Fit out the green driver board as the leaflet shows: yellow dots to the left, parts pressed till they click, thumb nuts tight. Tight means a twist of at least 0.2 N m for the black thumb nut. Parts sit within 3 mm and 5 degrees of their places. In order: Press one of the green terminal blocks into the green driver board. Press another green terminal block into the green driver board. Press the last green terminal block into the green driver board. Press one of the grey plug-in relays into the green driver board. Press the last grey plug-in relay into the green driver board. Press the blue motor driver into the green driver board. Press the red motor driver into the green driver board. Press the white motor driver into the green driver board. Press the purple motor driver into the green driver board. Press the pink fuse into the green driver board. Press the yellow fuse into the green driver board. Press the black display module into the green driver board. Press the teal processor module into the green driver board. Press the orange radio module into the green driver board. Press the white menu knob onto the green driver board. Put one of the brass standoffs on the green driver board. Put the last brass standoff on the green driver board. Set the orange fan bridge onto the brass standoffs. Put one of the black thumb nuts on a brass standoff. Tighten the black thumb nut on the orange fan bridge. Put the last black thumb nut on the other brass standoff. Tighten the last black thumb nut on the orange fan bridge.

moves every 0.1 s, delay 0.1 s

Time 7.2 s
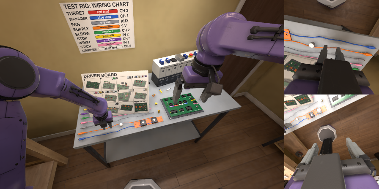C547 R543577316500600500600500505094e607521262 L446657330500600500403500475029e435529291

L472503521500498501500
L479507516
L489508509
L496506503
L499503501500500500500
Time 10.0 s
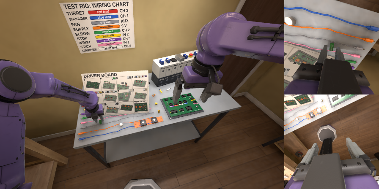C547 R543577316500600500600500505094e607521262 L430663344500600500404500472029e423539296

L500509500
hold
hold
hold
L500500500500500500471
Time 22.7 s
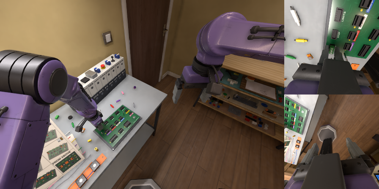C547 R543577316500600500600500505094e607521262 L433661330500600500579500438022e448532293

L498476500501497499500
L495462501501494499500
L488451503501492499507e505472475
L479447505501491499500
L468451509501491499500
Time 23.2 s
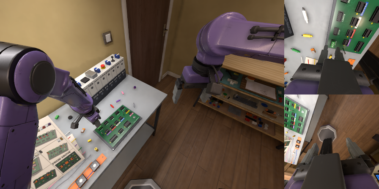C547 R543577316500600500600500505094e607521262 L432648330501600501582500443029e449524286

L458458511502491499500
L450467514502491499500
L444476515502490499500
L441484516501490499500e472505507
L440490516501490499500e470510511
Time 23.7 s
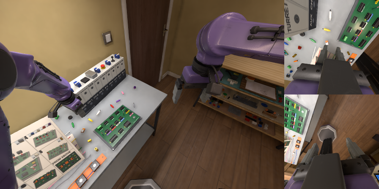C547 R543577316500600500600500505094e607521262 L412629336502600505590500456029e441517280

L439495516502491500500e468514512
L439500516502491500500e465517512
L439505516502490500500e464522513
L440509516503490500500e463526514
L442517515503490500500
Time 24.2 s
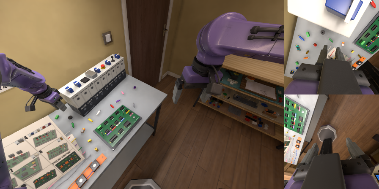C547 R543577316500600500600500505094e607521262 L384627343503600507596499471029e425524286

L444524515503491500500
L450534514503491501500
L458543512503490501500
L469550509503490501500
L479552507503491500500
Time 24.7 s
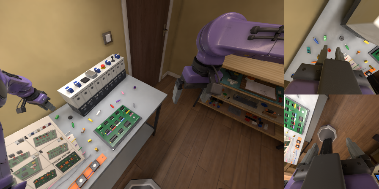C547 R543577316500600500600500505094e607521262 L359640350502599511599499486029e408542292

L488546505502493500500
L495535503502495500500
L499522502
L501510501
hold
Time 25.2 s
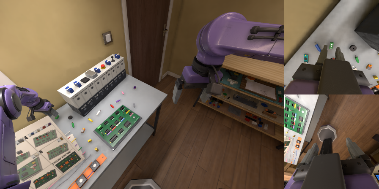C547 R543577316500600500600500505094e607521262 L353659352501599513600499496029e402558294

hold
hold
hold
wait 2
L500505500500499501500
L500510500
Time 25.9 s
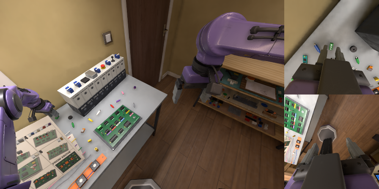C547 R543577316500600500600500505094e607521262 L353659352501599514600500496029e402558295

L499515500
L499516500
L499513500
L500509500
hold
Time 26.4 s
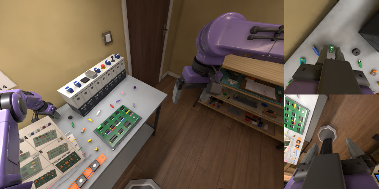C547 R543577316500600500600500505094e607521262 L353665352500599513600500497029e401563295

hold
hold
L500500500500499500471
hold
hold
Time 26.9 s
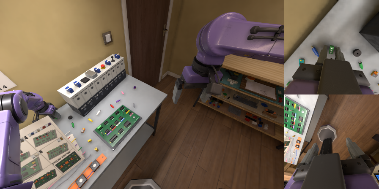C547 R543577316500600500600500505094e607521262 L353666352500599514600500497029e401564295

hold
hold
hold
L500493499e502495501
L500484499500501500500e504487500
L501468500501502500500e505475498
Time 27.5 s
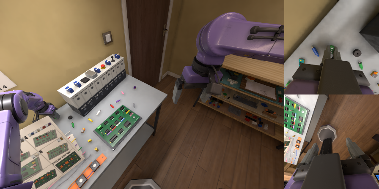C547 R543577316500600500600500505094e607521262 L353666352500599514600500498012e401563295

L503455500500504500500e507467496
L506445499500506500500
L509441498499507500500
L515441497499508500500
L521442497499508500500
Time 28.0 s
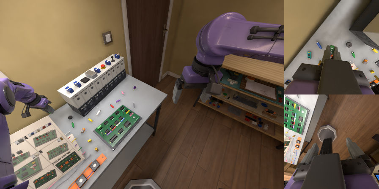C547 R543577316500600500600500505094e607521262 L355646352501599515600501491012e405547293

L529446496499508499500
L536450495499508499500
L544457493499508499500e532463485
L550464493499508500500
L555473492499508500500
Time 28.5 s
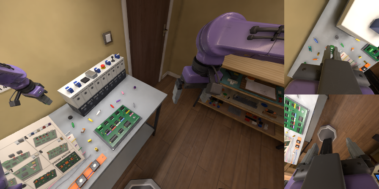C547 R543577316500600500600500505094e607521262 L368621350503599514598501478012e415528286

L559480492500507500500
L561487491500507499500
L562492491499508499500
L562498491499508499500e534487487
L562503492499508499500e534490488
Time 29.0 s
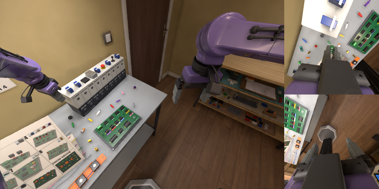C547 R543577316500600500600500505094e607521262 L395612346504599514594501467012e432515277

L562510492499508499500e532494491
L560516492499508499500
L556525492500508499500
L551533493500508500500
L543543494500508500500
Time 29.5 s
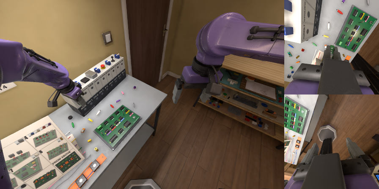C547 R543577316500600500600500505094e607521262 L423617342506599513590500455012e446513274

L536549495500508500500
L527555496500508499500e501521525
L520557497500508499500
L512557498500507500500
L507552499501506500500
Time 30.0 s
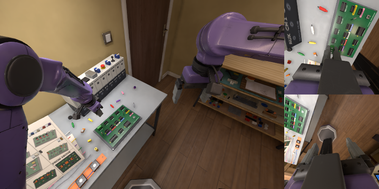C547 R543577316500600500600500505094e607521262 L439640340508599511583500444012e449521283

L503541499501504500500
L501527500501503500500
L500514500
hold
hold
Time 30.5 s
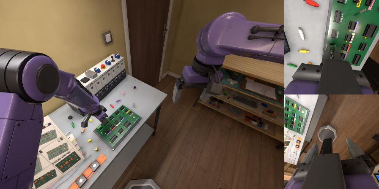C547 R543577316500600500600500505094e607521262 L441658340508599511579500439012e445530292

hold
hold
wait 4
L499501500
L499502500
L499503500
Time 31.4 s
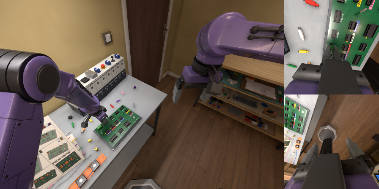C547 R543577316500600500600500505094e607521262 L441658340508599511579500439012e445531292

L500504500
L500504500
L500505500
L500506500
L500507499
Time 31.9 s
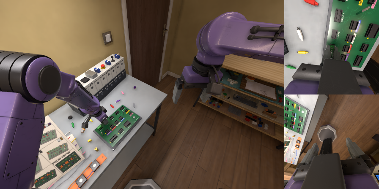C547 R543577316500600500600500505094e607521262 L441660340508599511579500438012e444532293

L499506500
L499506500
hold
hold
L499503500
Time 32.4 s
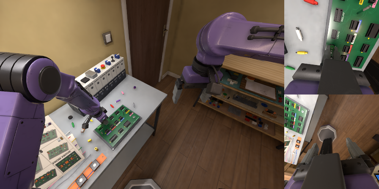C546 R543577316500600500600500505094e607521263 L440661340508599512579500439012e443533295

L499501500
L499499500
hold
hold
hold
hold
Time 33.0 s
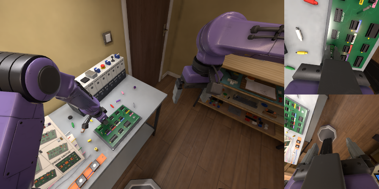C547 R543577316500600500600500505094e607521262 L441661339509599511579500439012e443532294

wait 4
L499498500500500500515
L499498500500500500510
L500499500
hold
L500496500
L500487499500499501500
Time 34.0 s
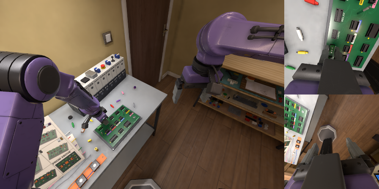C547 R543577316500600500600500505094e607521262 L441660340509599511579500439022e443532294

L499473499500498501500
L498460499500497500500e514475479
L496449498500496500507
L493442498500495500500
L488438497499494500500
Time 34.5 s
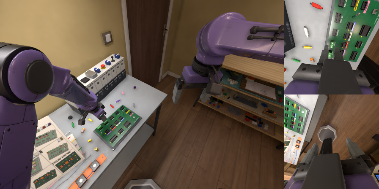C547 R543577316500600500600500505094e607521262 L440647339508599512581501441029e448524286

L484438495499494500500
L478439493499494500500
L473442491500494500500e500479466
L466446489500494499500e497483469
L461450488499494500500e493486473
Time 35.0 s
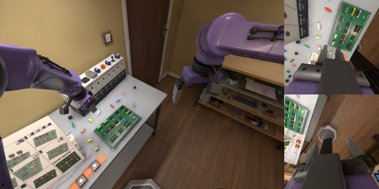C547 R543577316500600500600500505094e607521262 L432619337506599513586501449029e450510269

L456455486499494500500e488488478
L451461485499494500500e485490482
L446467483499493500500e482492486
L442473482499493500500e479495490
L440479482500494500500e478497494
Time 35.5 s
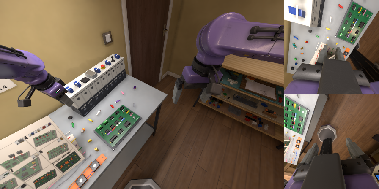C547 R543577316500600500600500505094e607521262 L411598330506599513591500458029e444505258

L439485481500494500500e485501503
L438489480500494501500e491505514
L438493480499494501500e492508521
L438496481499494501500e482508519
L437500481500494501500e470508513
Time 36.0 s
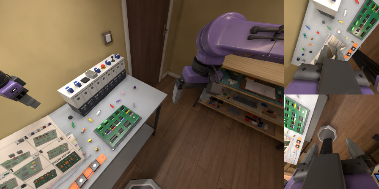C547 R543577316500600500600500505094e607521262 L383591322505599513595500468029e437505261

L436504480500494501500e463508508
L436508479500494501500e459510506
L437512480500494501500e457513506
L439517481500493501500e456516506
L441522481500493501500e456520506
